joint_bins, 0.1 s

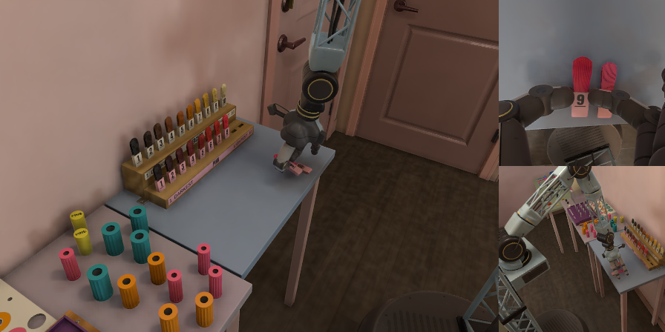R joints 6 56 -9 119 -17 -6 119, 611 -167 836, 16 -14 -98, -40 -91 6, 15, tips 0 -21 158, 30 105 171, 0 17 160, -30 103 172. Torso joints 676. Camera 582 703 1464, 13 -79 -60, -98 -19 5

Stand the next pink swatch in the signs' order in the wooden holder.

121 129 119 133 129 108 130 1 128 128 128 128 128 128 128 128 128 128 128 128 130
